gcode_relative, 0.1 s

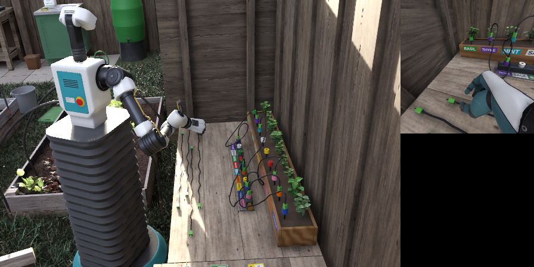R 367 -392 60, 58 28 -77, 43 -90 0, 11, tips 15 28 125, 15 65 125, 6 44 74, -10 40 66, -21 39 59. Base. Camera -1389 -1250 1066, 80 38 -47, 41 -91 -6

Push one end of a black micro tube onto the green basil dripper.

G91 G1 X0.5 Y0.2 Z-1.1 A0.0 B0.0 C0.0 S10.5
